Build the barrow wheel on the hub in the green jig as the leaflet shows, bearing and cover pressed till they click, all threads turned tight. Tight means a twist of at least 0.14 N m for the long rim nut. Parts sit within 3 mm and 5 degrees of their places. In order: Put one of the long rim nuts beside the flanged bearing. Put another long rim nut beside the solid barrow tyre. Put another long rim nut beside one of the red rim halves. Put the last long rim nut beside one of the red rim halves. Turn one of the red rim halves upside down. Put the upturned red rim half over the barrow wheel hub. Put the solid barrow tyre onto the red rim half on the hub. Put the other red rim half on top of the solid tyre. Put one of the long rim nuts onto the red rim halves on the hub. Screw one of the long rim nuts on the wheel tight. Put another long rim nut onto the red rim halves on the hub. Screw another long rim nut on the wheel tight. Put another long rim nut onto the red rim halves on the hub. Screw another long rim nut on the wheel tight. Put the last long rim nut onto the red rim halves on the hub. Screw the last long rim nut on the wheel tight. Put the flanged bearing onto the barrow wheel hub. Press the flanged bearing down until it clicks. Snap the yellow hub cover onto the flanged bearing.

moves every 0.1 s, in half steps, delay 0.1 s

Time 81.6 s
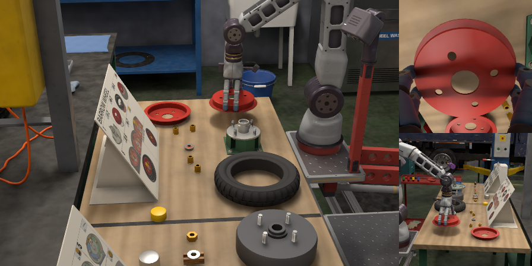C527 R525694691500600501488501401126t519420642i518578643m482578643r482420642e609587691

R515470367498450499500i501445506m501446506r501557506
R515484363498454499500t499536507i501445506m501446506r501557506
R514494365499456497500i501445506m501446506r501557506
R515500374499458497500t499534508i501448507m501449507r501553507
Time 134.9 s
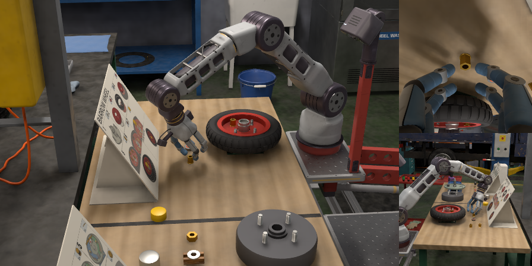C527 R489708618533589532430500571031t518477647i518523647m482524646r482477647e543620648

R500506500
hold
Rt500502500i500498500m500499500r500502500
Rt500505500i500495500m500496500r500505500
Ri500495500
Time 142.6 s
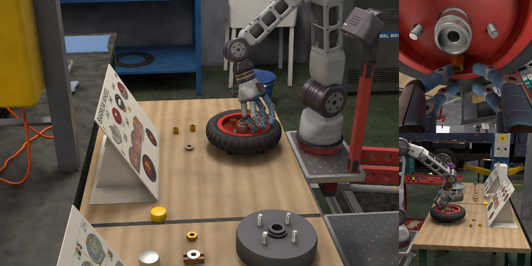C527 R544693635534589470566500575027t517476648i518519646m482518646r482481647e597588687

R466500479t501507499
R498500458t501503500
R534500460t501500500
R547500487t500499500
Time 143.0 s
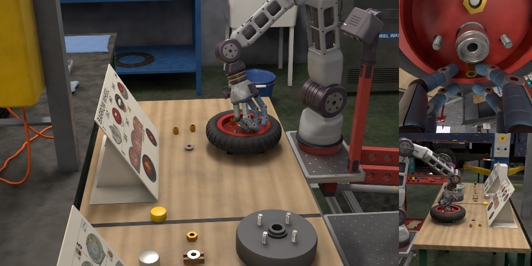C527 R540693631535589470566499575026t519482647i518524647m482518646r482481647e592588684

R534502521i500494499
R499500543i500498500
R467500540
R453500513
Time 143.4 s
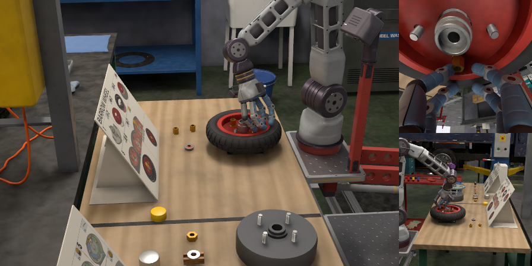C527 R544693635534589470566500575026t518476648i518518646m482518646r482481647e597588687

R465500481t501507498
R500502459t500503499
R535500458t500501500
R547500487t500499500
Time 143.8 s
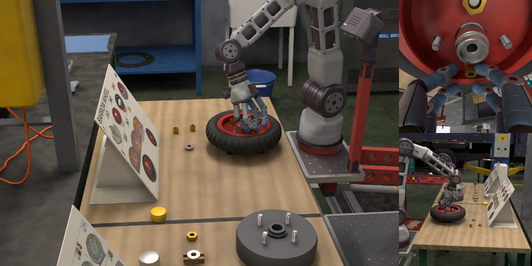C527 R541693631535589470566499575026t519482646i518524648m482518646r482481647e592588684

R534502521i500495499
R500500541
R467500540
R453500513
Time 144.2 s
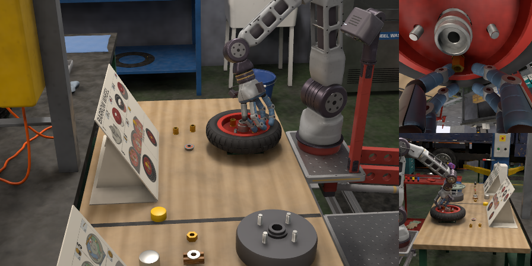C527 R544693634534589470566500575026t518476648i518518647m482518646r482481647e597588687

R463500480t500507499i500501500
R498500458
R534500460t500501500
R547500487
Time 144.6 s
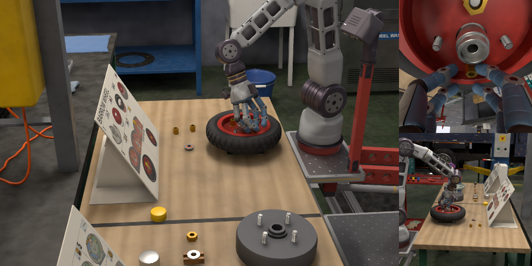C527 R540693631535589470566499575026t518482647i518524648m482518646r482481647e591588684

R534502521t500499500i500494499
R500500541i500498499
R467500540i500501500
R453500513
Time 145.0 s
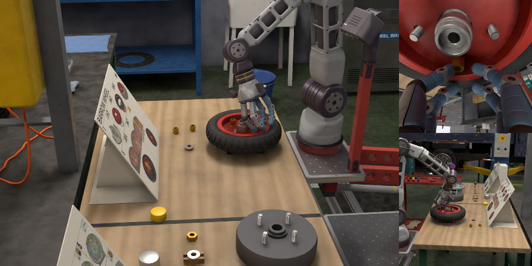C527 R544693635534589470566500575026t518476648i518518646m482518646r482481647e597588687

R465500481t501507498
R500502459t500503499
R535500458t500501500
R547498487t500499500
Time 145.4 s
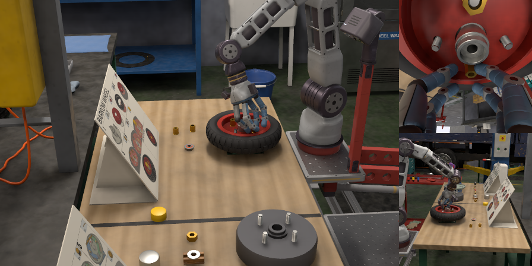C527 R541693631535589470566499575026t518482646i518523647m482518646r482481647e591588684

R534502521i500495499
R500500541i500498500
R467500540
R453500513
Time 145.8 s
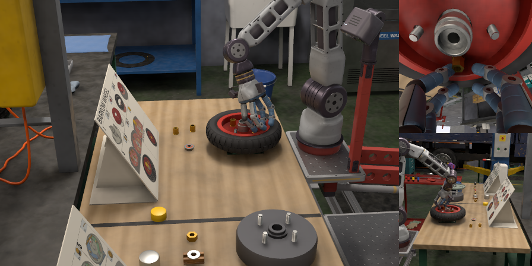C527 R544693635534589470566500575027t518476648i518518646m482518646r482481647e597588687

R463502480t500507498
R500502459t500503500
R535500458t500501500
R547498487
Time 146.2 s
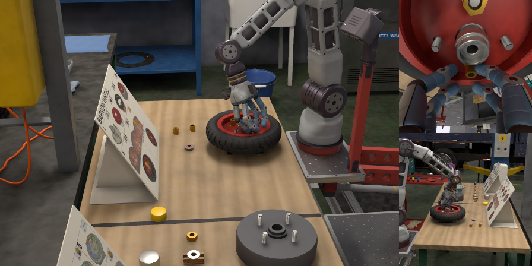C527 R541693631535589470566499575026t518482646i518523648m482518646r482481647e591588684

R534502521
R500500541
R467500540
R453500513
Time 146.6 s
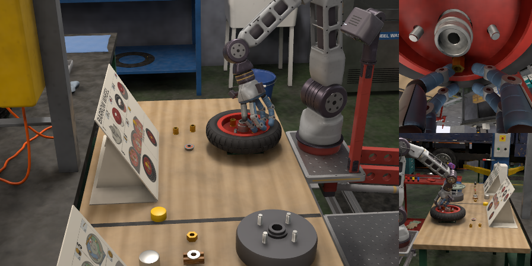C527 R545693634534589470566500575023t518478647i518518646m482518646r482481647e597588687

R465500481t501506498i500501500
R500502459
R534500460
R545500487t500500501
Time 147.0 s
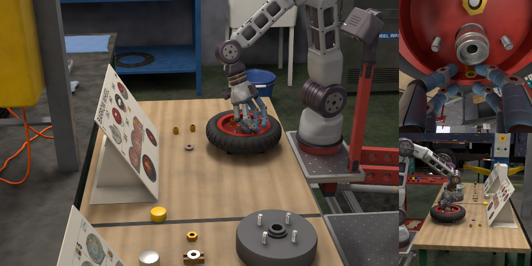C527 R539694632535589470566499575024t519481646i518522647m482518646r482481647e591588684

R534500521i500494499
R500500541i500498500
R467500540
R453502513t500503499
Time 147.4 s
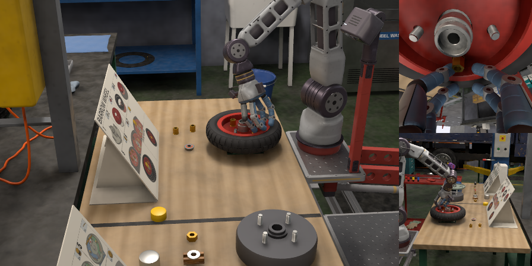C527 R544694634534589470566500575026t518476648i518518646m482518646r482481647e597588687

R465500481t500506498
R500500459
R531500457
R530500470
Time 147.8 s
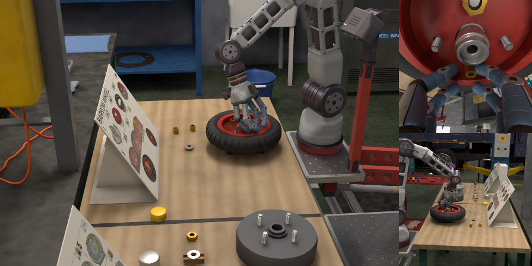C527 R541694631535589470566499575026t518481647i518524648m482518646r482481647e591588684

R513500486i500494498
R503500497t500497501i500497499
Rt499497501
R506500501t499496501
R518502514t498496501
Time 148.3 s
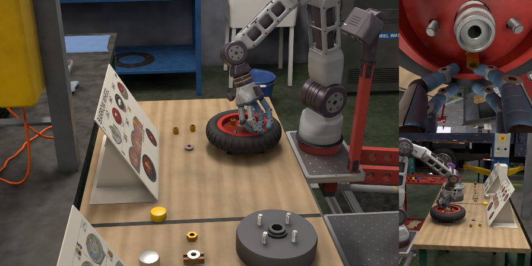C527 R543694628534589470566500575020t519484646i518519647m482518646r482481647e593588684

R525502533t498496501
R499500543t498497501i500501500
R467500540t500500501
R454502511t501503500
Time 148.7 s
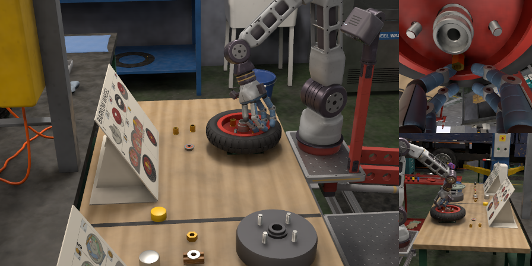C527 R546694633534589470566500575021t518480647i518517646m482518646r482481647e597588687

R465500481t501507498
R500500459t501503499
R534500460
R545500487i500497500
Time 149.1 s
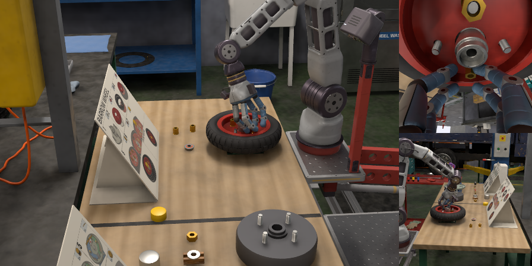C527 R539694632535589470566499575025t518481647i518522647m482518646r482481647e591588684

R534502521i500494499
R500500541i500498500
R467500540
R453500513
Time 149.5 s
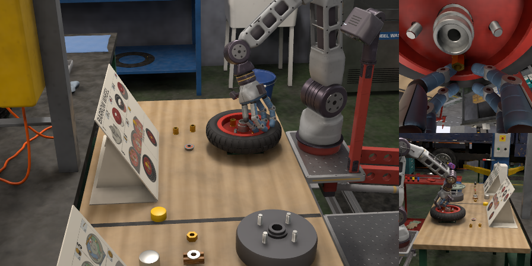C527 R546694633534589470566500575021t519481647i518517646m482519646r482481647e596588686

R465500481t500506498
R500502459
R534500460
R547498487t500499500
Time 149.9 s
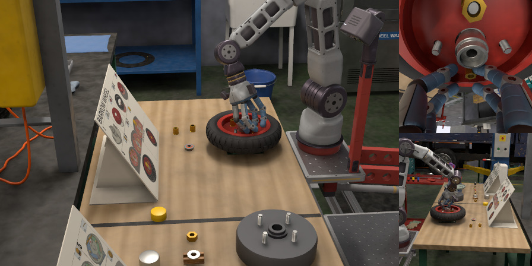C527 R538694633535589470566500575022t518481647i518519647m482518646r482481647e591588684

R534502521i500494499
R500500541i500498499
R467500540
R453502513t500503499
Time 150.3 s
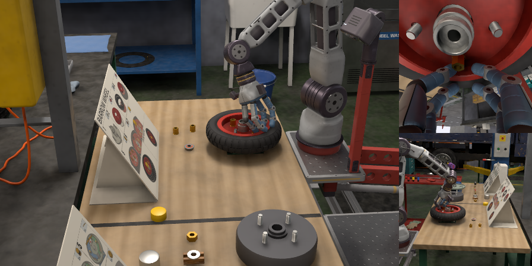C527 R545694634534589470566500575024t518478647i518518646m482518646r482481647e596588686

R463500480t501507499
R500500459
R535500458t500501500
R547500487i500497500
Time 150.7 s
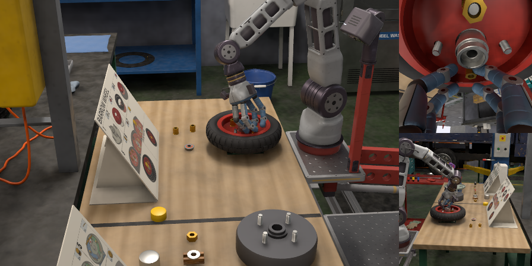C527 R538694633535589470566500575022t518481647i518519646m482518646r482481647e591588684

R534502521i500494499
R499500543t500499500i500498500
R467500540
R456500512
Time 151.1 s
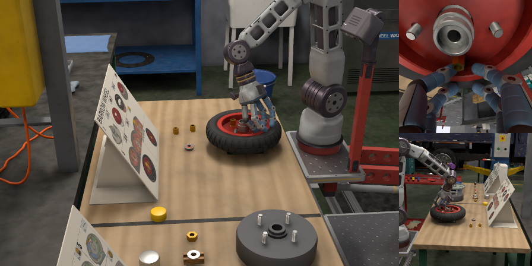C527 R545694634534589470566500575024t518478647i518518646m482518646r482481647e596588686

R466500479t501507498
R498502458t500503499
R533500460t500501500
R547498487
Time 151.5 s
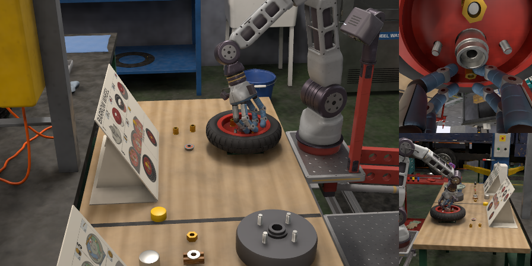C527 R539694632535589470566499575024t519482646i518522647m482518646r482481647e591589684

R536500522t500499501i500494499
R499500543t500499500
R467502540i500501500
R454502511
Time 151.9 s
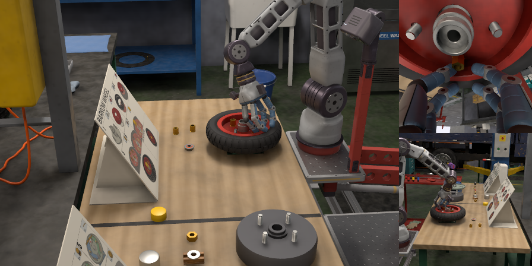C527 R545694634534589470566500575024t518478648i518518647m482518646r482481647e596588686

R466500479t500507498i500501500
R500500459t500503499
R534500460t500501500
R547500487
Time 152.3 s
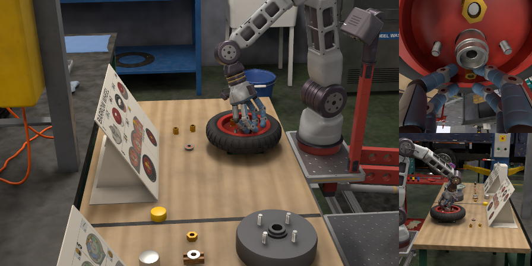C527 R538694633535589470566500575022t518481646i518519647m482518646r482481647e591589684

R534502521i500494499
R499500543i500498500
R467500540
R453502513
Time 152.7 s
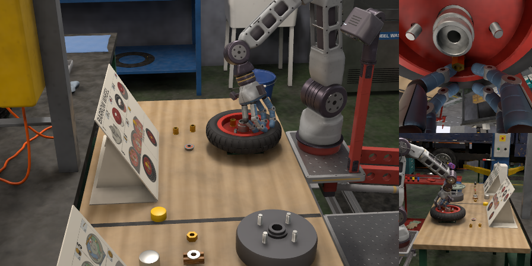C527 R545694634534589470566500575024t518478648i518518646m482518646r482481647e596588686

R465500481t501507498i500501500
R500500459
R535500458
R547500487t500499500
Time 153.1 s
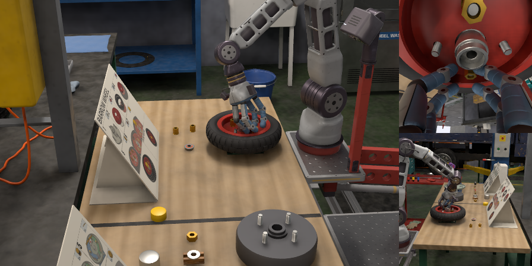C527 R538695633535589470566500575022t519481646i518519647m482518646r482481647e591589684

R534500521i500495498
R499498543i500498499
R469500541
R473502512t500504499i500501501
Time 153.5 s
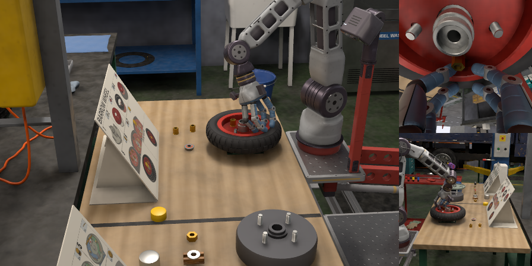C527 R545694634534589470566500575025t518477647i518518646m482518646r482481647e596588686

R494500482t500508499
R504500476t500505499
hold
hold
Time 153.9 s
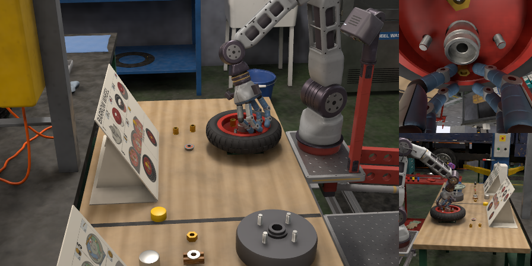C527 R542695633535589470566500575022t518481647i518519647m482518646r482481647e594588685

hold
R500498500499478502500
R503498499499458502500
R502500501500450500500
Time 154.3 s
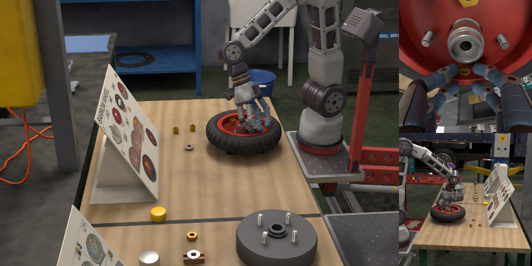C527 R542694633537589473558501582020t519483646i518519647m482518646r482481647e593588685

R501500503500452500500i500498500m500499501r500502500
R499500502500468500500t500504501i500495500m500496501r500505500
Ri500495500m500496500
R500500500i500494500m500494500r500505500
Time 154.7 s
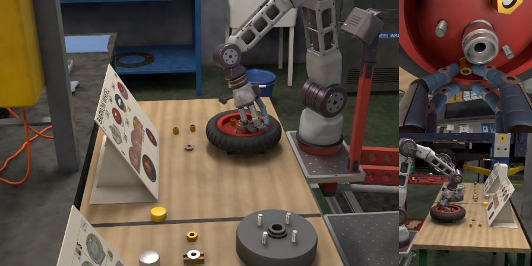C527 R543694634543589484533501594018t519484646i518517647m482518647r482483647e588589681

Rt500500499i500499500m500494500r500505500
Rt500500499m500495500r500505500
Rm500494500r500505500
Ri500499499m500494500r500505500
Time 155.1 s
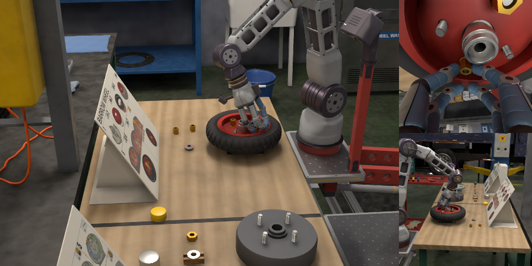C527 R543694634543589485533501594016t519485646i518517648m482511647r482489647e588589681

Rm500494500r500505500
Rt500504499i500491497m500493497r500506497
Rt500515494i500476490m500480489r500520489
Rt500524487i500464479m500468477r500532478
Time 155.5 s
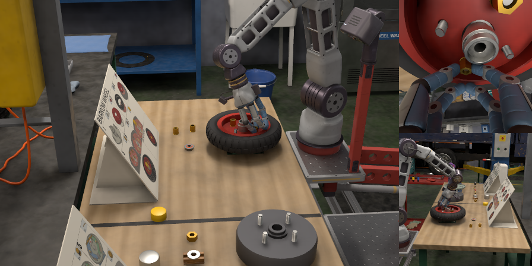C527 R543694634543589485533501594015t519486646i518516647m482506647r482493647e588589681

R500500500500502500500t500526485i500461475m500465474r500535475
R498500499500516500500t500526485i500461475
R499498497500530500500i500461476
R499498497500536500500
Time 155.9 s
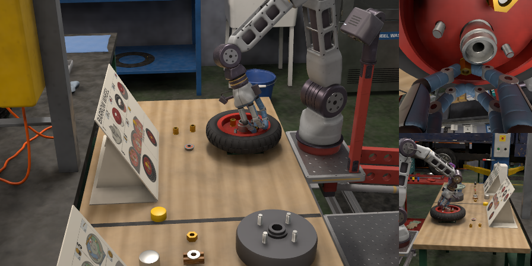C527 R543695633541589482540500592010t518488646i518514646m482504645r482495645e588589682

R499498497500536500500
R499498497500538500500
R498498499500538500500
R498498499500538500500
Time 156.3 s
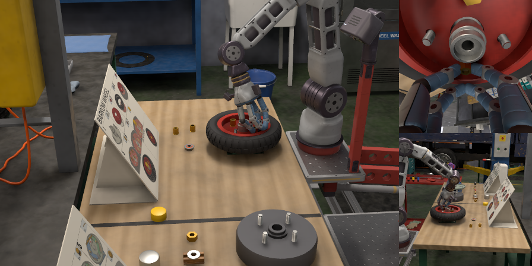C527 R542694633536589472560500580010t518488646i518514646m482504645r482495645e592588684

R499498497500538500500
R499498497500538500500
R498498499500538500500
R498498499500538500500
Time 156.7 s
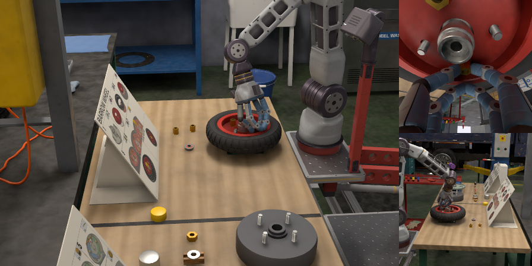C527 R542694632528589464580500561011t518487646i518514646m482504645r482495645e597588687

R498498499500534500500
R498498499500522500500
hold
Rt502527485i499462477
